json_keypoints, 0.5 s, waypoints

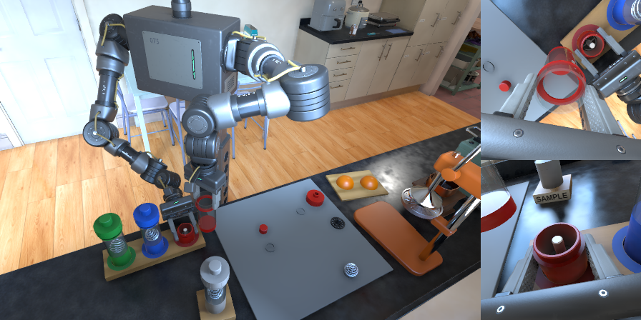R 480 198 42, 65 68 -34, 72 -69 0, 56. L 456 266 215, -1 0 -100, -22 -98 0, 60. Base. Camera 945 514 835, -73 -22 -65, -34 94 5
{"right": {"points": [402.2, 116.7, 82.8, 453.0, 224.3, 41.6, 507.7, 171.6, 41.6]}, "left": {"points": [456.7, 265.4, 334.9, 447.2, 226.7, 214.8, 464.5, 304.8, 214.9]}, "base": [0.0, 0.0, 0.000]}

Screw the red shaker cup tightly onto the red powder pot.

{"right": {"points": [402.2, 116.8, 82.7, 456.5, 220.9, 41.4, 504.1, 175.1, 41.4]}, "left": {"points": [480.2, 200.4, 327.6, 473.5, 164.0, 207.6, 485.8, 237.0, 207.6]}}
